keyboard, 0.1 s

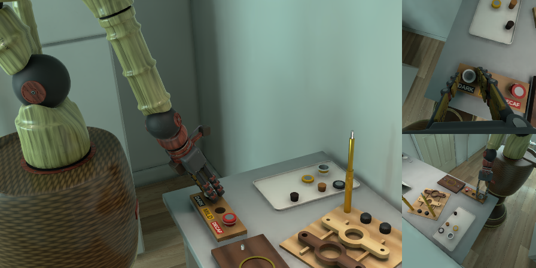R -39 765 1152, 33 90 29, 64 1 -77, 48. Camera 1584, -4 46 89, 100 8 0

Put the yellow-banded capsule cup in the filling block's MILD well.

> d1 r9
